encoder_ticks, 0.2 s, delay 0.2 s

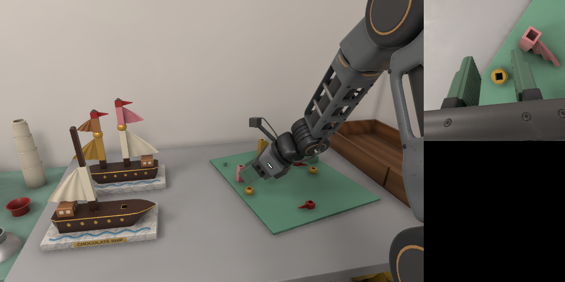R joints 2 24 123 88 37 48, 514 100 855, 43 59 -68, 81 -59 0, 39. Torso joints 412. Base. Camera -105 317 1240, 89 -17 -41, -19 -98 0
2067,2324,3448,3050,2471,2592,39,412,0,0,2048

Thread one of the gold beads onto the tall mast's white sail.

2062,2374,3458,3159,2462,2489,39,412,0,0,2048
